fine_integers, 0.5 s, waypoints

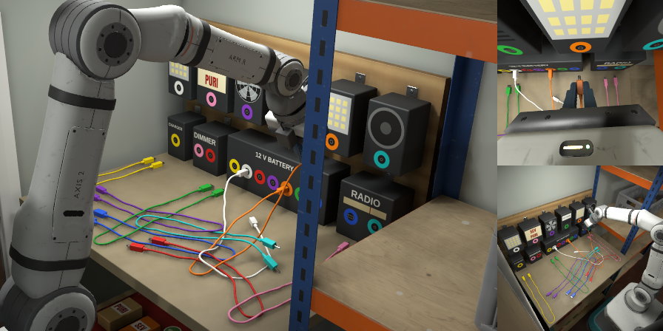R 632 -3 180, 49 4 -87, 7 -100 0, 11. Camera -289 -744 667, 65 64 -40, 71 -70 4
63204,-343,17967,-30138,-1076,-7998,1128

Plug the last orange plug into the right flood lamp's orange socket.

66515,-806,20687,-30320,-140,-7914,28
